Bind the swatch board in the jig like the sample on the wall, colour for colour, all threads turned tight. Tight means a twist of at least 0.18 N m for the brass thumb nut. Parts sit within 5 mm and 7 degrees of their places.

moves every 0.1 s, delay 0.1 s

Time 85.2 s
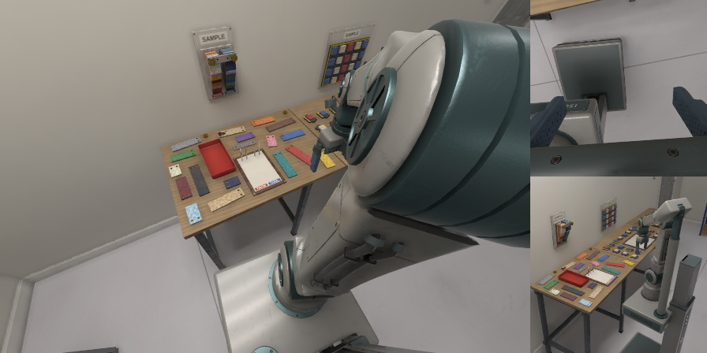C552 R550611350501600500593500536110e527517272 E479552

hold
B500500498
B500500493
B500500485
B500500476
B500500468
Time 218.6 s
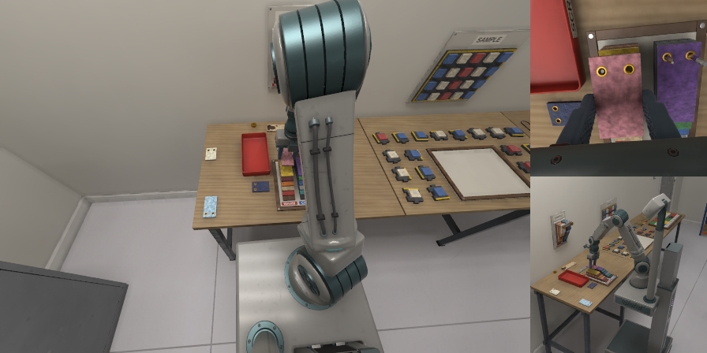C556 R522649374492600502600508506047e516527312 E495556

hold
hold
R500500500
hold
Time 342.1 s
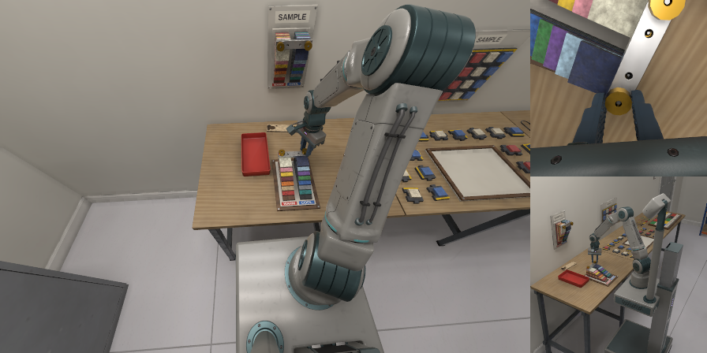C556 R541651383500600500457500590026e547530320 E495556

R499500500500562500500
R499500500500561500500
R499500501500561500500
R499500501500561500500
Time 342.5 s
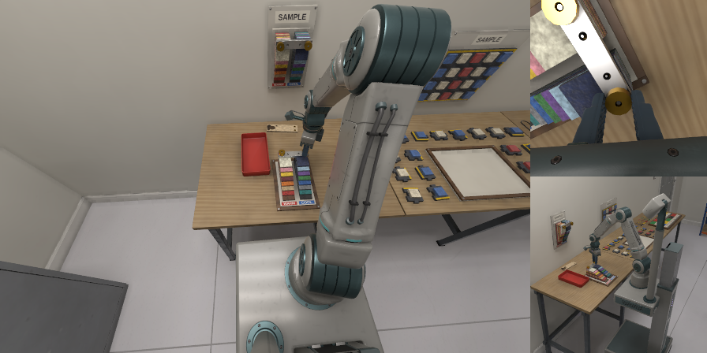C556 R541651383500600500543500590026e541530321 E495556

R499500501500562500500
R500500501501562500500
R500500501501561500500
R500500501500561500500
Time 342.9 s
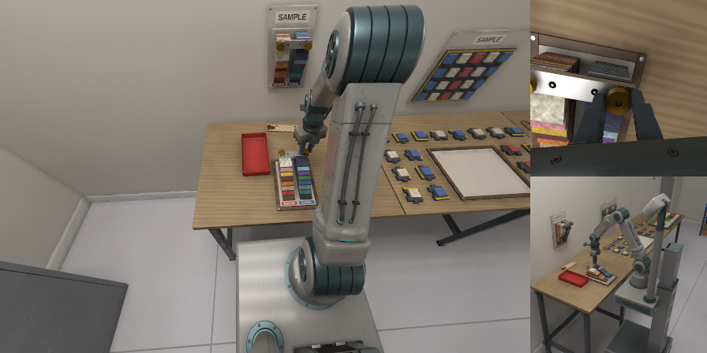C556 R541651383500600500599500512026e532530321 E495556

R500500501500562500500e479502502
R500500501500562500500
R500500501500561500500
R500500501500561500500
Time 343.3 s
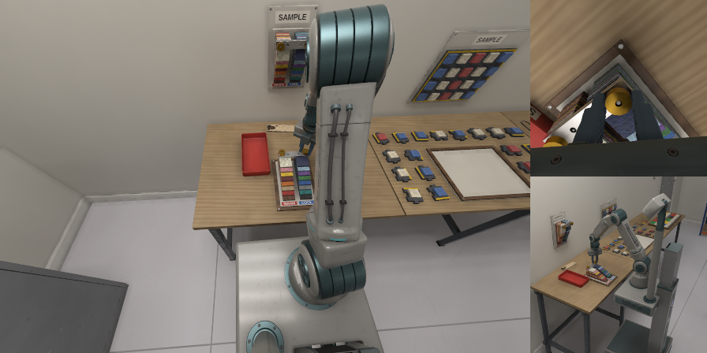C556 R542651383500600499579499439026e526531322 E495556

R500500501500562500500
R501500501500562500500
R501500501500561500500
R501500500500561500500
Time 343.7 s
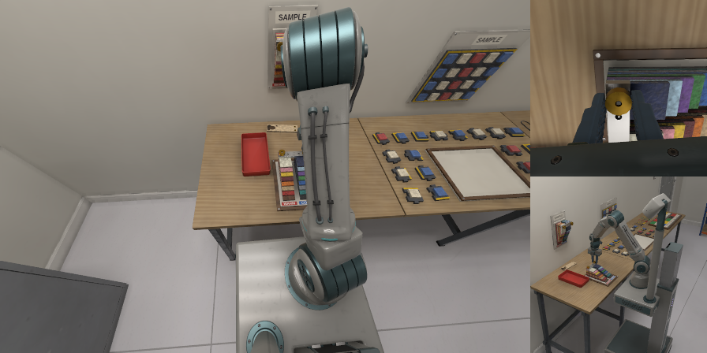C556 R542651383500600499503499400026e519532323 E495556

R501500500500562500500
R501500500500562500500e474510503
R500500500500562500500
R500500500500556499500
